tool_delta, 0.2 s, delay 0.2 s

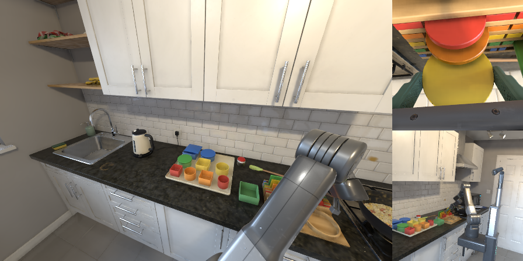R 650 577 521, 24 71 67, -94 0 34, 100. Base. Camera 691, 0 40 92, 100 0 0

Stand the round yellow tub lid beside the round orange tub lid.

R508500508500500500494
